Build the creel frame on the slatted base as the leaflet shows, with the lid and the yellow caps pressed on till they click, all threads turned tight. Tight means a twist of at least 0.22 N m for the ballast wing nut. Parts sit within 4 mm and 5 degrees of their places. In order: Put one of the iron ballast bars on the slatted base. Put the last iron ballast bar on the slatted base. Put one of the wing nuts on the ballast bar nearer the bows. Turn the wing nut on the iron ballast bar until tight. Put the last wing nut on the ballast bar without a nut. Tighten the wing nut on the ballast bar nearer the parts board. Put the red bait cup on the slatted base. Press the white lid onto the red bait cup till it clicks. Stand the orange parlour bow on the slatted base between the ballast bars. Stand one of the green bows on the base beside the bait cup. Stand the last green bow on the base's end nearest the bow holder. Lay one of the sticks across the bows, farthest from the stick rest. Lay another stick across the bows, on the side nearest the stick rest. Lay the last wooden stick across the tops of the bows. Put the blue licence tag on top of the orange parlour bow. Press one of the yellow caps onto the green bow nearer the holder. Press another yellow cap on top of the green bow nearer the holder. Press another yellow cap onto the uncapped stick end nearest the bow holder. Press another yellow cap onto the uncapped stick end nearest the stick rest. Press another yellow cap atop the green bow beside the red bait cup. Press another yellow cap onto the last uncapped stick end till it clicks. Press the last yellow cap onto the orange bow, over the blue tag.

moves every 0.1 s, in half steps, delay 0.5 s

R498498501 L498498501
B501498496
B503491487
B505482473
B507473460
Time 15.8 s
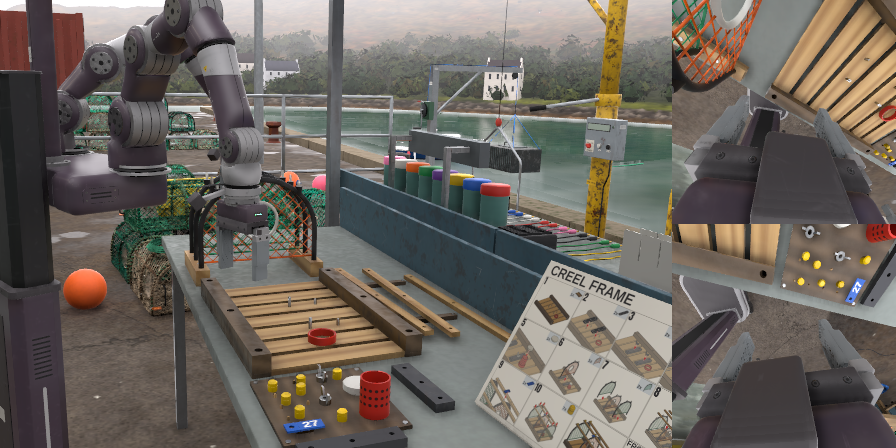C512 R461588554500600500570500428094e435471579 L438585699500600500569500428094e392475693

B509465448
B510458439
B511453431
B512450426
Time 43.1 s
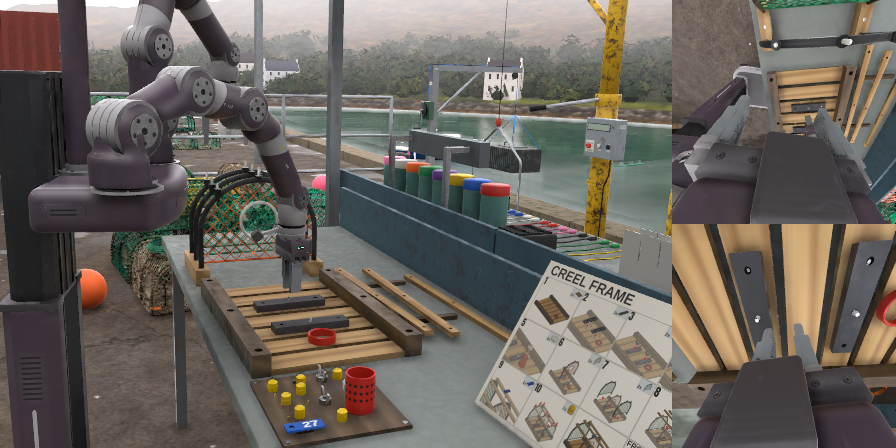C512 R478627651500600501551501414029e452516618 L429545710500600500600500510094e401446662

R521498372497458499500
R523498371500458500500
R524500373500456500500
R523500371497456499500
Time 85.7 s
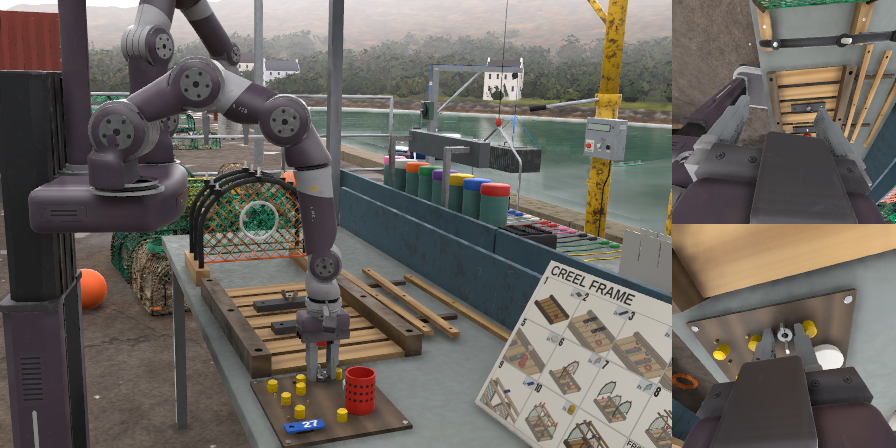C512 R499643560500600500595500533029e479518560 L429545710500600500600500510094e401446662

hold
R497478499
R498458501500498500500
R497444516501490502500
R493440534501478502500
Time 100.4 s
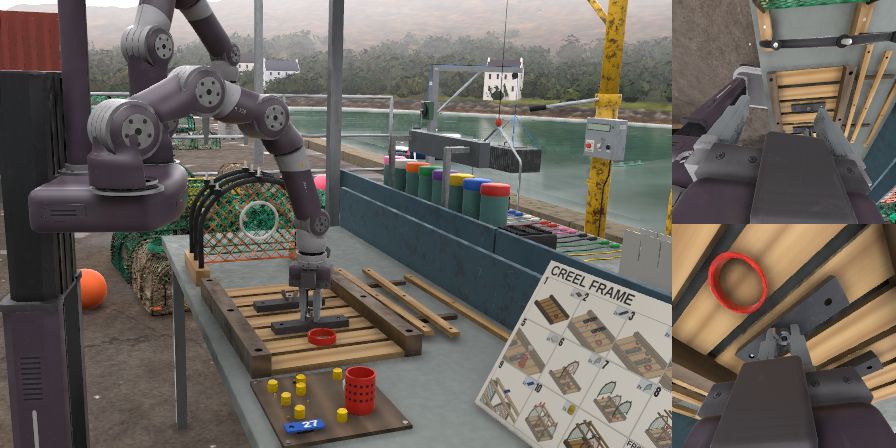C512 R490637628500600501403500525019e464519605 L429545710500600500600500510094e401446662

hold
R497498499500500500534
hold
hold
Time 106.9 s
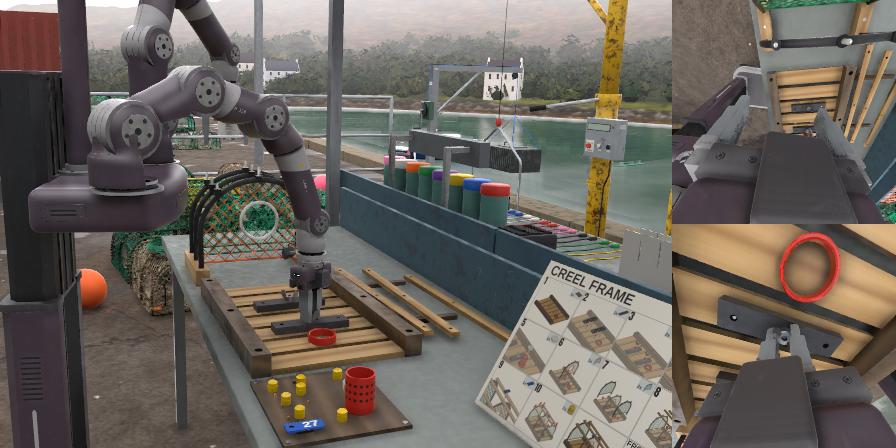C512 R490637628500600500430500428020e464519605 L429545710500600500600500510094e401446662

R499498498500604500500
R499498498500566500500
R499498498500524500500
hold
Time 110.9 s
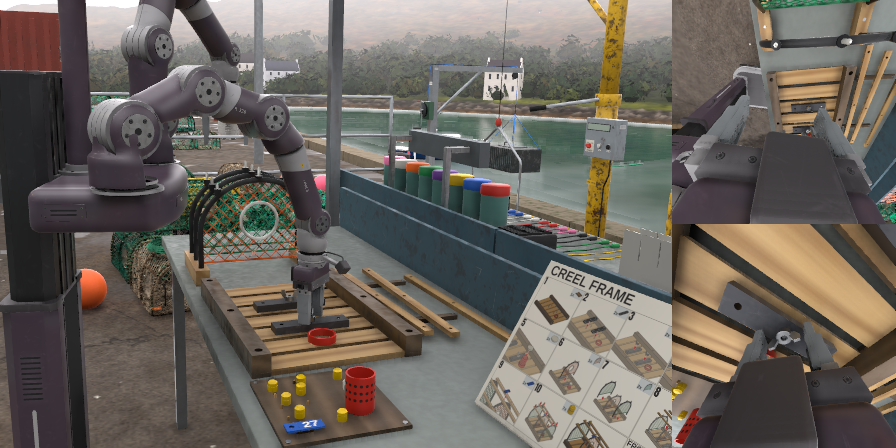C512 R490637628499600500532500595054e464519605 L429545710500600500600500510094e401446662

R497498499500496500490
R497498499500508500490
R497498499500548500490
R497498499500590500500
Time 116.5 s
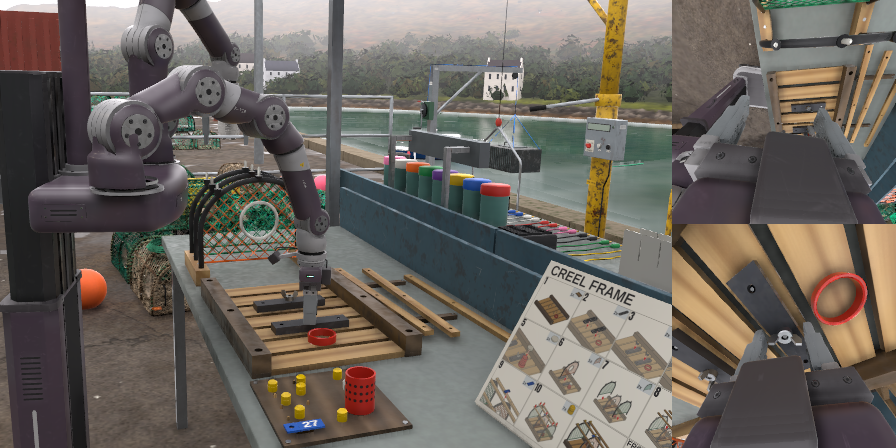C512 R490637628500600501508501400053e464519605 L429545710500600500600500510094e401446662

hold
hold
R500496500502512499500
R500496500502528499500
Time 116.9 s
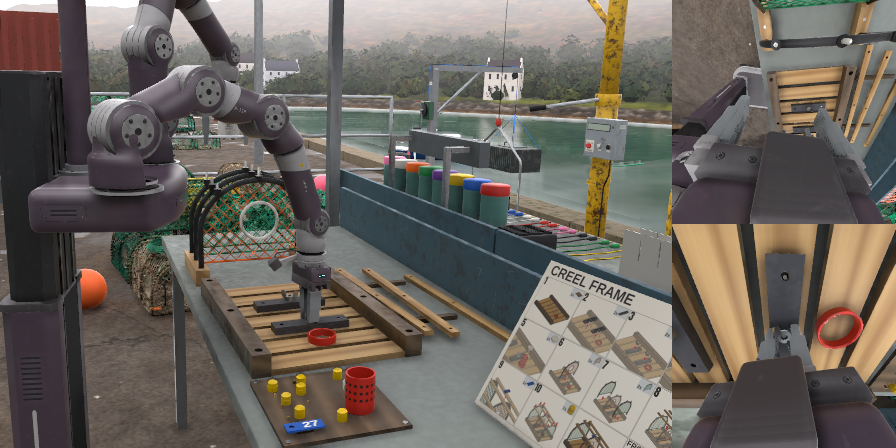C512 R490637628500600500554500416020e464519605 L429545710500600500600500510094e401446662

R500496500500540500500
R500496500500544500500
R500496500500546500500
R500496500499546498500
R500496500499544498500
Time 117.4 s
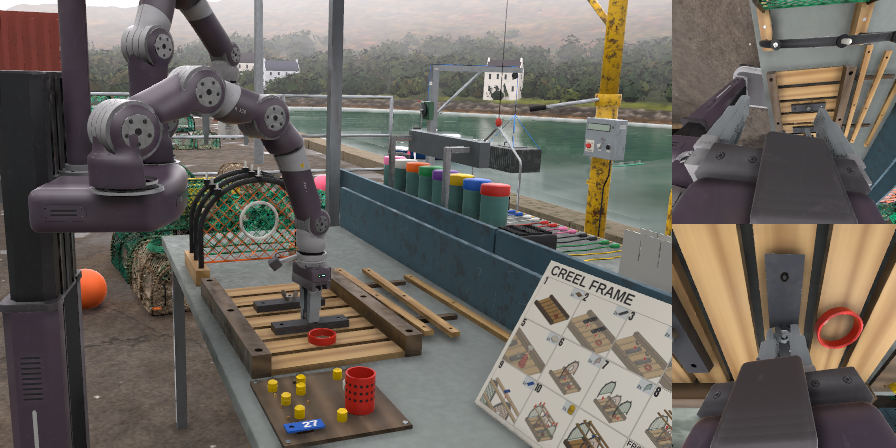C512 R490637628500600500552500414020e464519605 L429545710500600500600500510094e401446662

R500496500502544499500
R500496500502546499500
R500496500500546500500
R500496500500546500500
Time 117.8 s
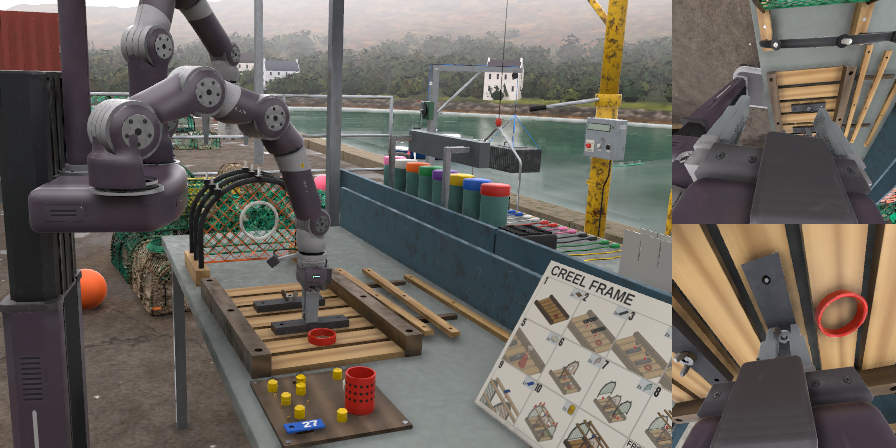C512 R490637628499600500523500403020e464519605 L429545710500600500600500510094e401446662

R499496498500546500500
R499496498500542500500
R497498499500486500500
hold
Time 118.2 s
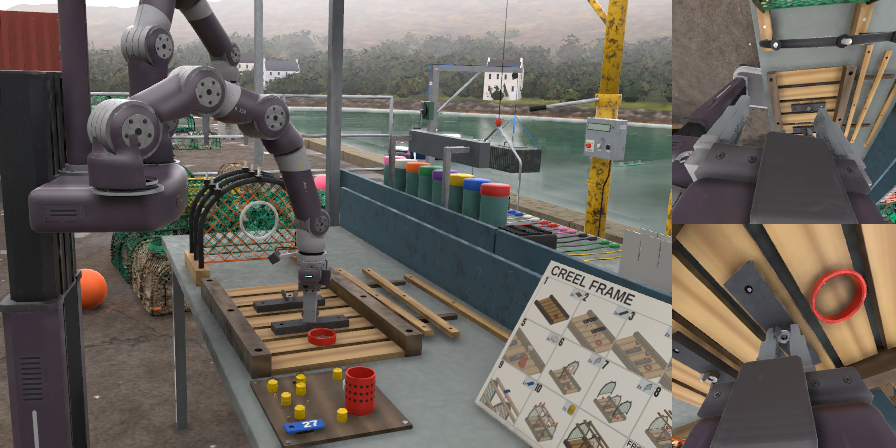C512 R490637628500600500491500400019e464519605 L429545710500600500600500510094e401446662

hold
hold
hold
R499498498500498500535
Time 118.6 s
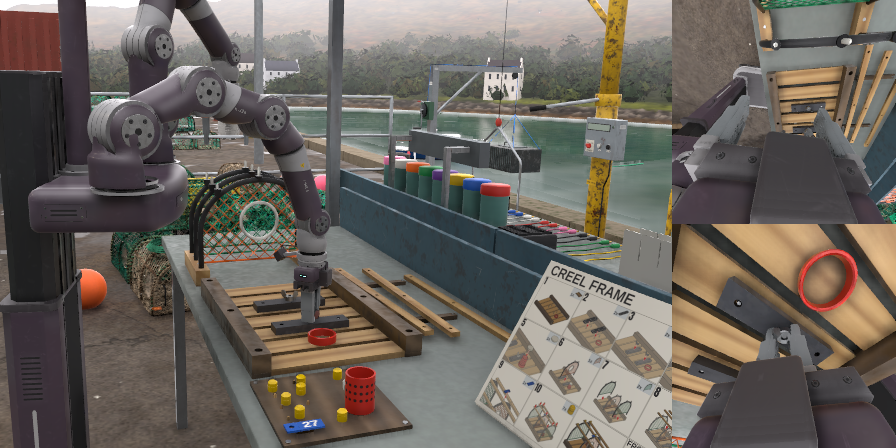C512 R490637628499600500462500407020e464519605 L429545710500600500600500510094e401446662

hold
hold
hold
hold
hold
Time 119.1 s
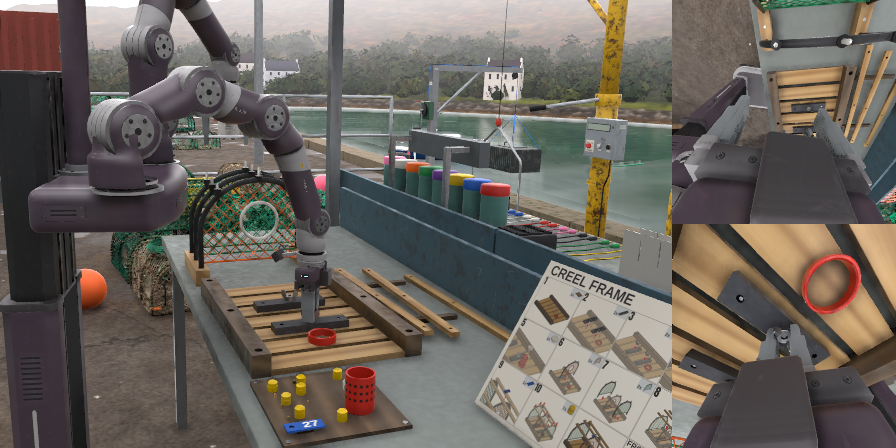C512 R490637628499600500474500404019e464519606 L429545710500600500600500510094e401446662

R499470498
R500442494500500500520
R505434471
R512446443
R523464414
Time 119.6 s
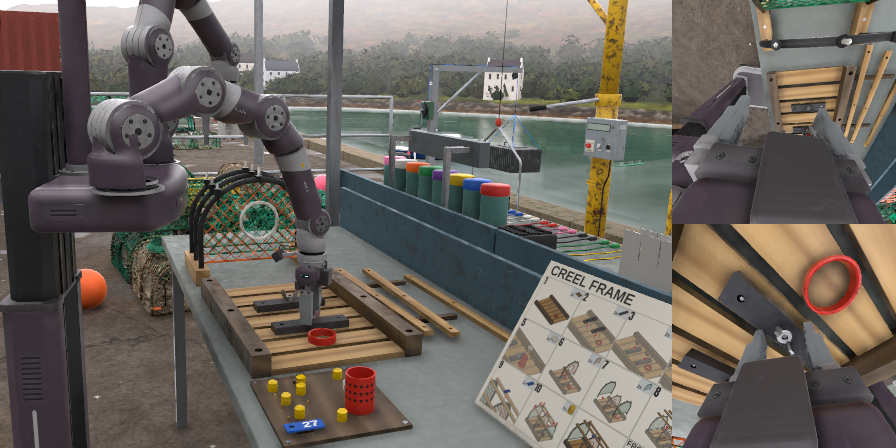C512 R490637628499600500474500403054e464519605 L429545710500600500600500510094e401446662

R528482393
R531488381
R530490379
R531490381
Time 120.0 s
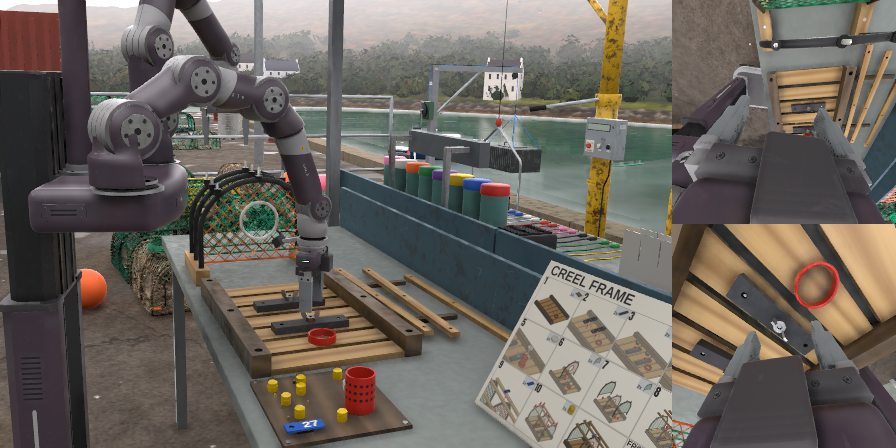C512 R491626624500600500474500403074e464510603 L429545710500600500600500510094e401446662

R531490381
R530490379499500498500
R532488379
R533490381
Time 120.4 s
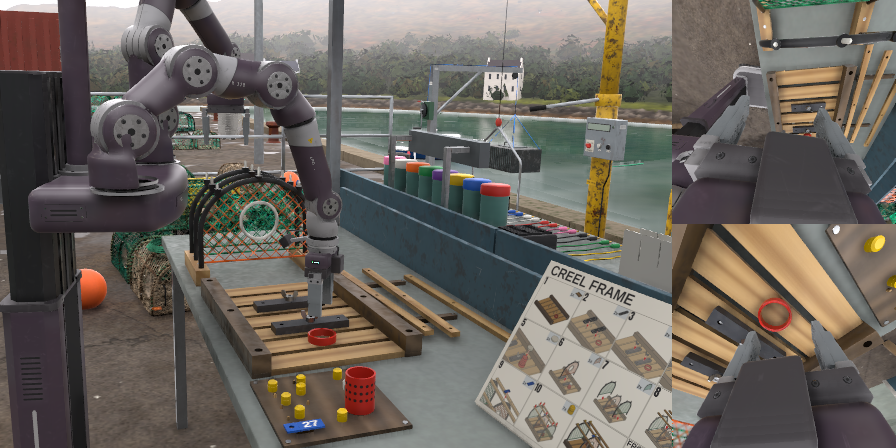C512 R498622602499600501474500403074e470503590 L429545710500600500600500510094e401446662

R533490381
R531490381
R530490384
R527490395
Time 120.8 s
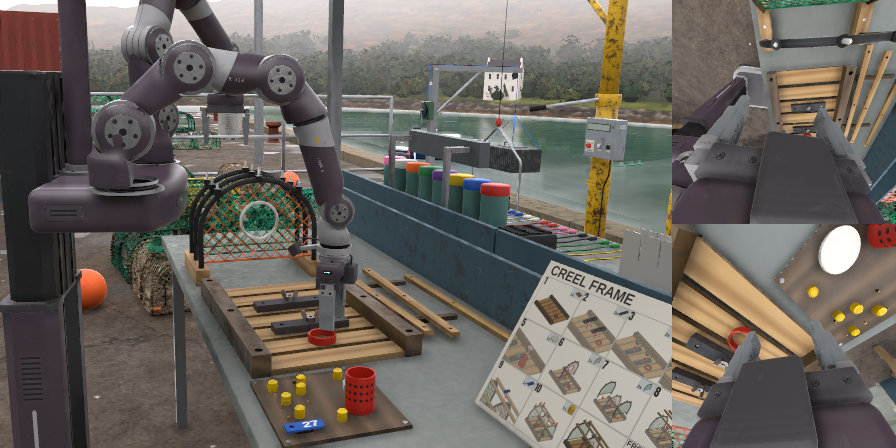C512 R504620577500600501475501403074e475500573 L429545710500600500600500510094e401446662

R522492410
R519494432
R511496454
R507496477
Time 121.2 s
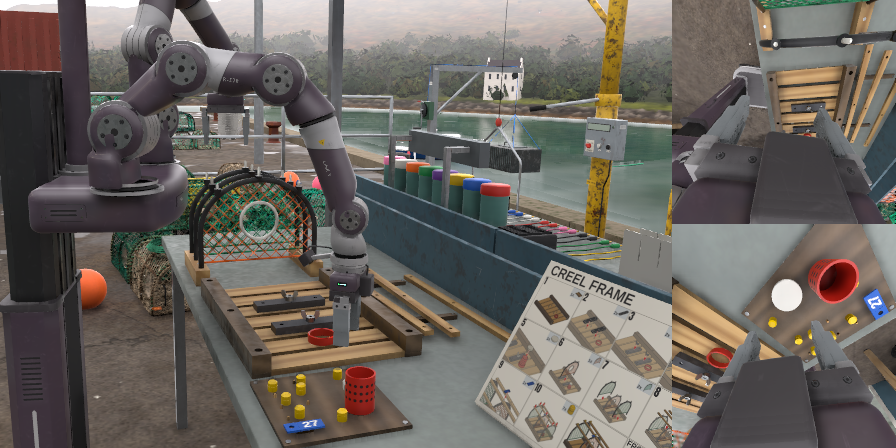C512 R511618552500600501475501403074e477500555 L429545710500600500600500510094e401446662

R501498491
hold
hold
hold
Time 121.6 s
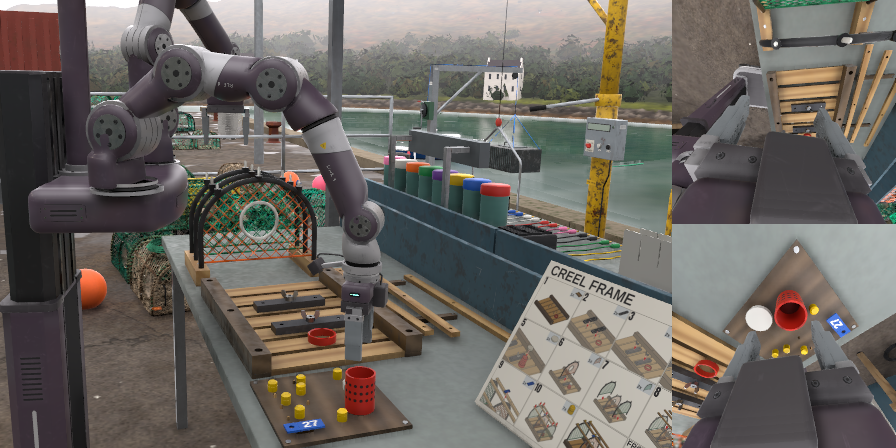C512 R516617535500600501474501403074e478502543 L429545710500600500600500510094e401446662

hold
R498498501
R497498503
hold
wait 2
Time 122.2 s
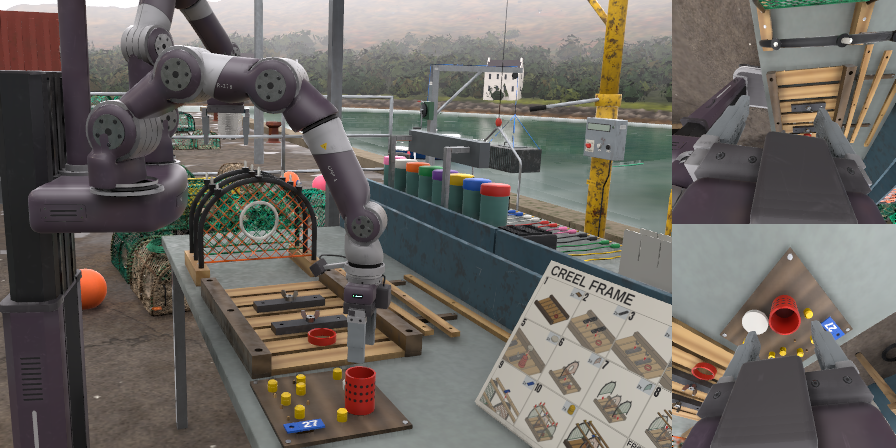C512 R516617533500600500475500403074e478502541 L429545710500600500600500510094e401446662

R499516498
R499534496
R499546496
R499550496
R499550496
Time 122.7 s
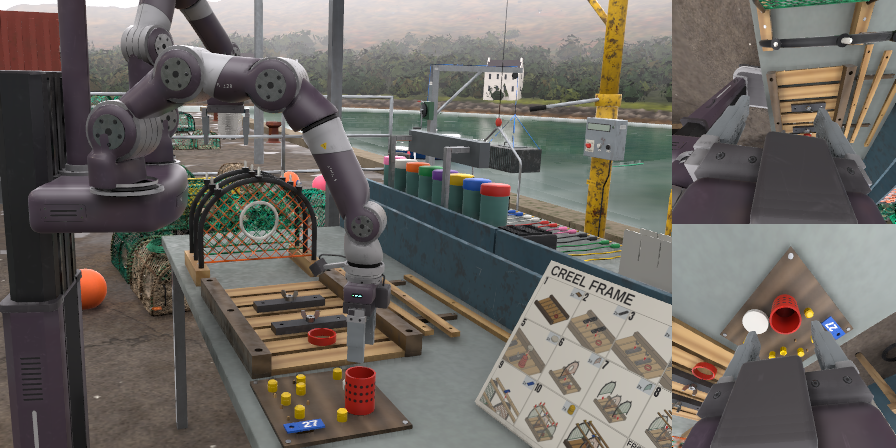C512 R516617533500600500474500403074e478502542 L429545710500600500600500510094e401446662

R499544498
R499532498
R498518501
R498508501
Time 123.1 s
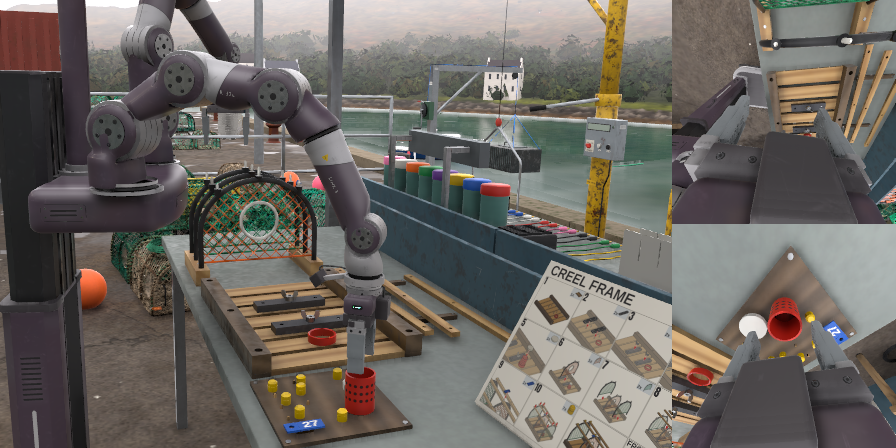C512 R516623533500600500475500403074e479508541 L429545710500600500600500510094e401446662

R498502501500500500460
R498500501500500500460
R498498501499500498460
R497498499499500498490
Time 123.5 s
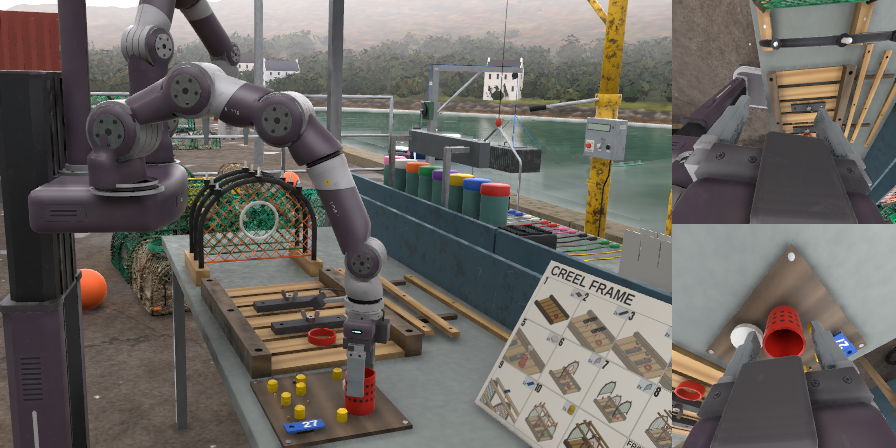C512 R516633532500600500475500403074e481517540 L429545710500600500600500510094e401446662

R499498498500500500490
R500500500500500500490
R498498501
hold
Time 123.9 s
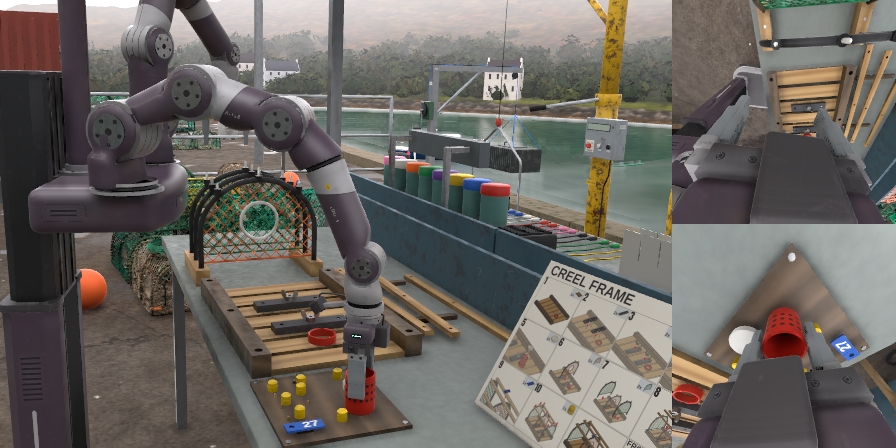C512 R516634532500600500474500403053e481518541 L429545710500600500600500510094e401446662

hold
hold
hold
R500480500
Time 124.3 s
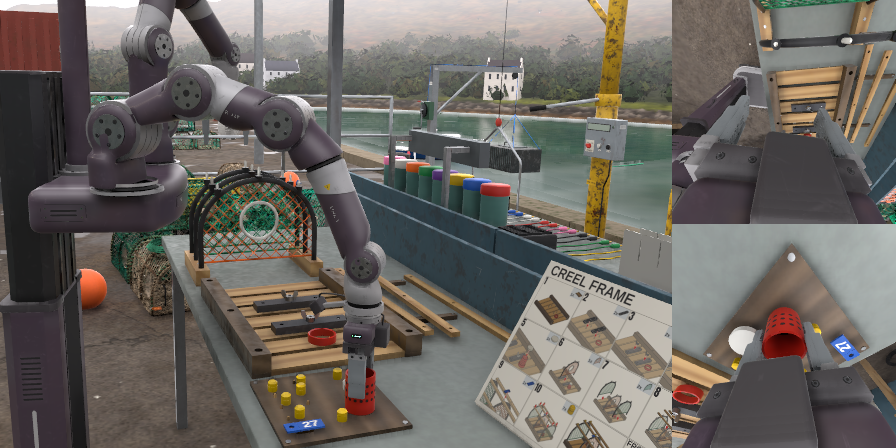C512 R516634532500600500474500403053e481518541 L429545710500600500600500510094e401446662

R498460505
R492450530500496500500
R481454562501488502500
R475472593501480502500
R470490616501474502500
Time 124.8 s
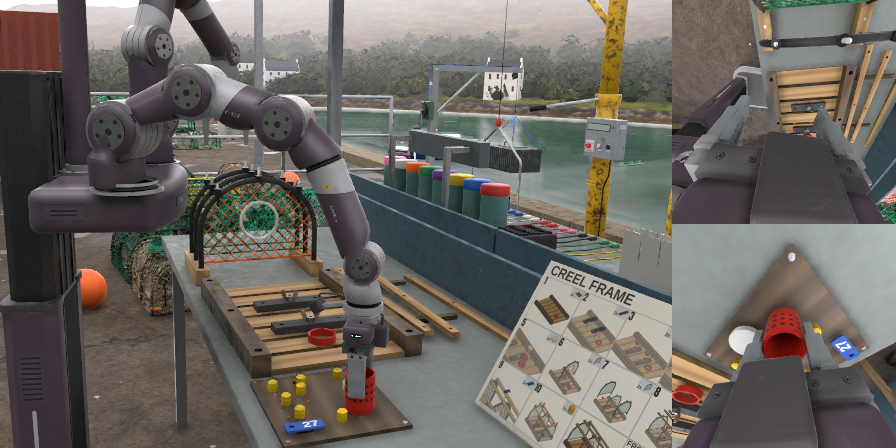C512 R516634532500600500475500403053e481518541 L429545710500600500600500510094e401446662

R469498625500470500500
R467498626502468499500
R467500626502468499500
R467500626503470501500
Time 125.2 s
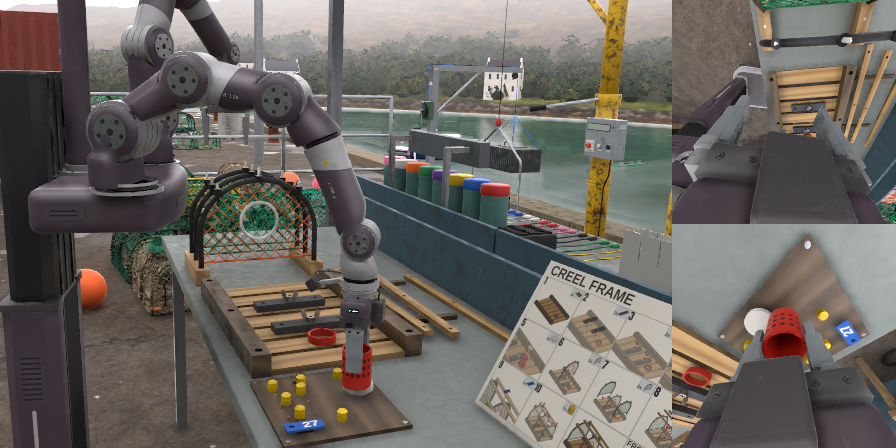C512 R514625541501600500480500402053e479508545 L429545710500600500600500510094e401446662

R467500626503470501500
R469500623503470501500
R472500614502472499500
R475498600502474499500
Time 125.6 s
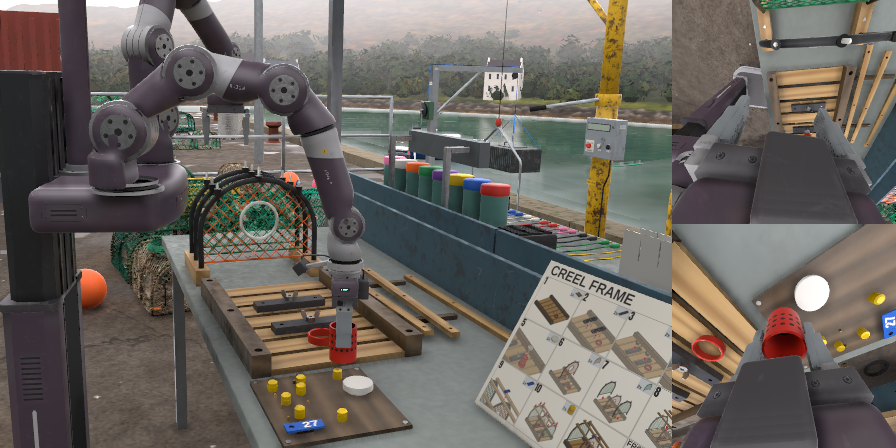C512 R508624568500600499502499400053e478504563 L429545710500600500600500510094e401446662

R479498575503480501500
R486500551503488501500
R494500525502494499500
hold
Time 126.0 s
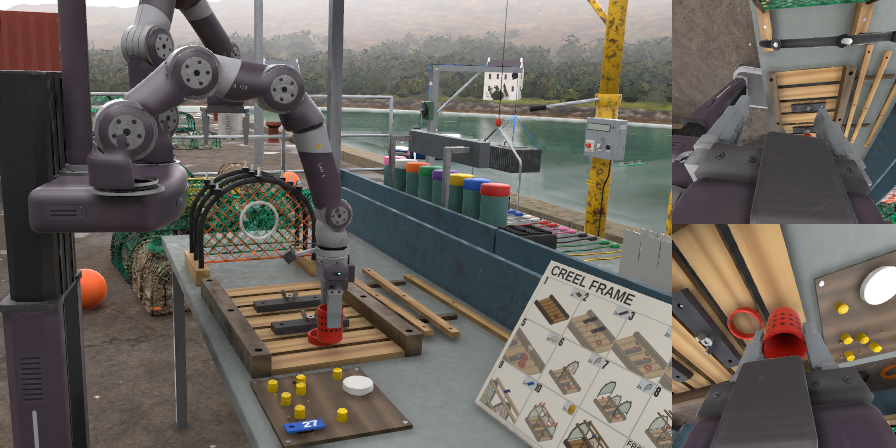C512 R502625594500600499524499403053e474505581 L429545710500600500600500510094e401446662

R497498499
hold
hold
hold
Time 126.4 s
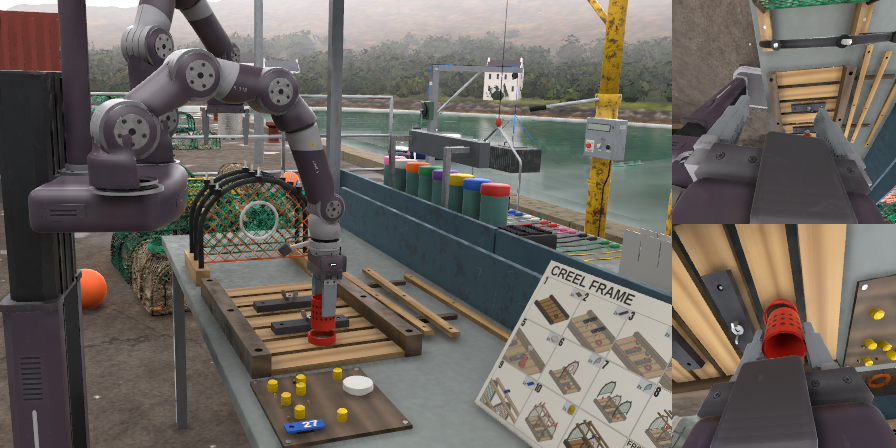C512 R498625609500600500535500406053e470506592 L429545710500600500600500510094e401446662

hold
R501498496
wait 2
R497498499
hold
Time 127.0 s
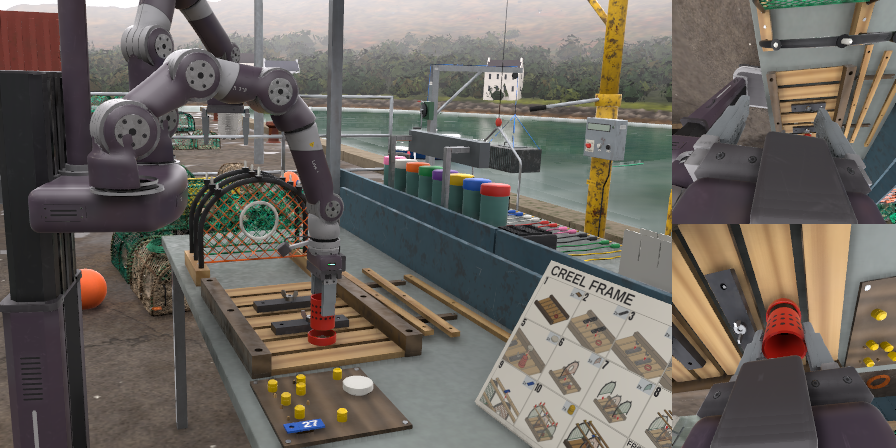C512 R498625609500600500536500407053e470506593 L429545710500600500600500510094e401446662

R497500499
R497506499
R496508499
R496510499500498500500
R496510499
R497510499
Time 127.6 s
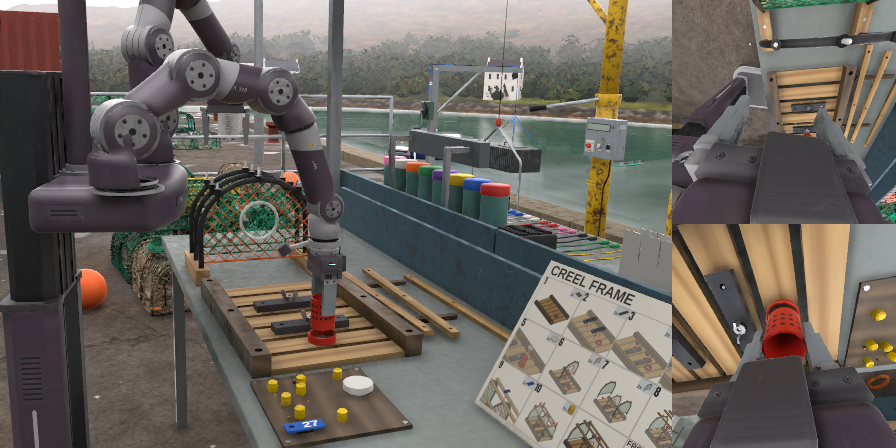C512 R498625609500600500536500407053e470506593 L429545710500600500600500510094e401446662

R499508498
R499508498
R497510499
R497510499
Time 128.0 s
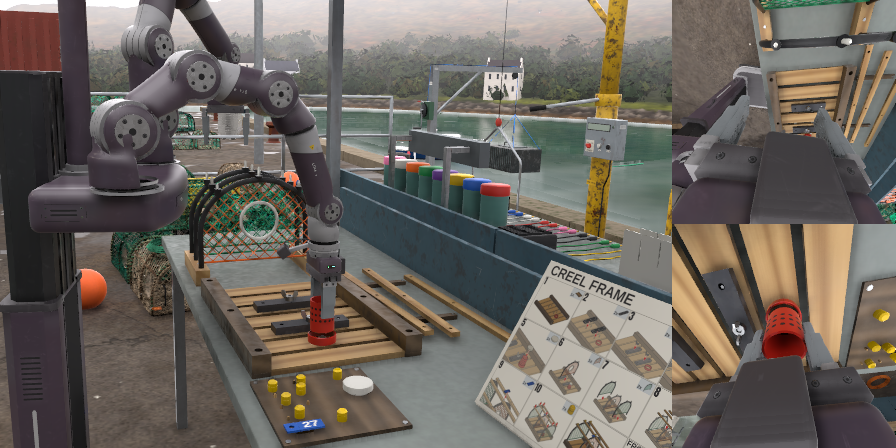C512 R498627609500600500536500407053e470507593 L429545710500600500600500510094e401446662

R497510499
R497510499
R497510497
R497510497500500500519
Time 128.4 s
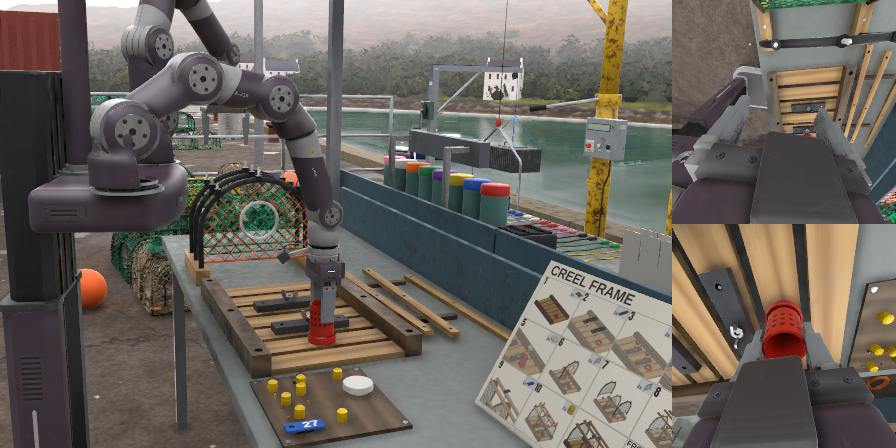C512 R498629609500600500537500407053e470510593 L429545710500600500600500510094e401446662

R497506499
hold
hold
hold
